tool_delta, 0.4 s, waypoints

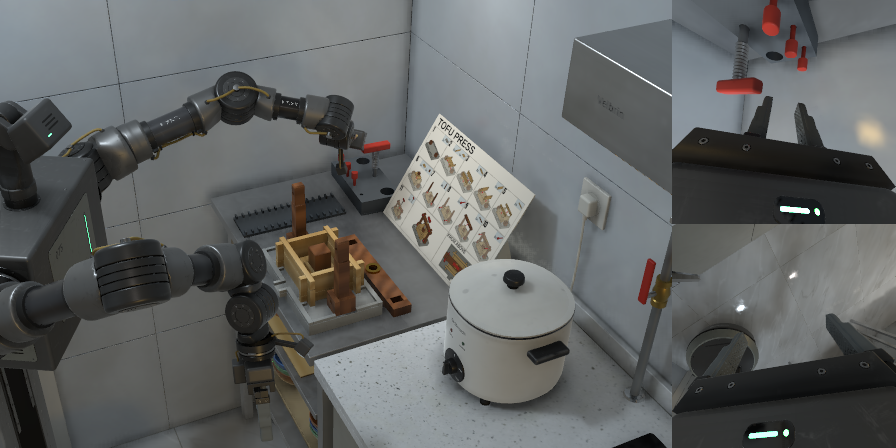R -125 1179 1116, 8 94 -32, 15 -33 -93, 110. L 35 1154 2080, 15 55 82, -97 -10 24, 32. Base. Camera 1316, 0 56 83, 100 0 0

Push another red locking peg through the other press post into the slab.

R500500500 L561496556498498486500 B500500500
